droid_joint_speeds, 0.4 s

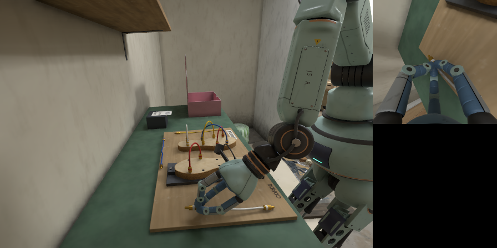R joints -34 45 109 -128 37 -25, 554 264 48, 76 -2 -65, -65 1 -76, 0, tips 0 -8 145, 8 1 148, -6 1 148. Torso joints 289. Base. Camera 593 605 393, -4 -93 -36, -100 6 -5

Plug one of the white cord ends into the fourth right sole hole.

[0.08, -0.25, 0.17, -0.21, -0.24, 0.06, 1.00, 0.000, -0.017, 0.009, 0.023, 0.013, 0.018, -0.021, 0.011, 0.018, 0.000, 0.000, 0.000, 0.000]
